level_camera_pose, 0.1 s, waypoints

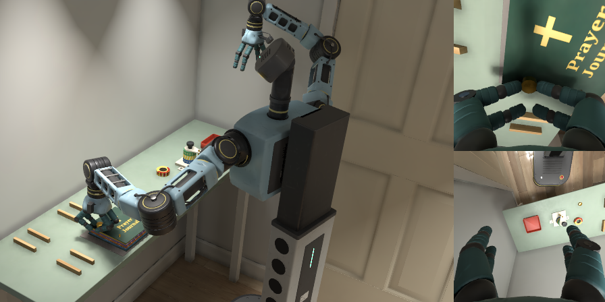R 147 688 1981, 0 100 0, -69 0 -72, 112, tips 19 -66 131, 19 66 131, -19 66 131, -19 -66 131. L -324 1070 1372, -2 100 -8, 96 0 -29, 16, tips 19 16 110, 19 -17 109, -19 -13 107, -19 12 107. Base. Camera 1104, 4 48 88, 100 -8 0
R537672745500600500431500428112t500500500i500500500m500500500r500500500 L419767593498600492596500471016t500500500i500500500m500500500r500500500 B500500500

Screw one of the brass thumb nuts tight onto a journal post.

L417767594495600493580500440002t500496497i500504498
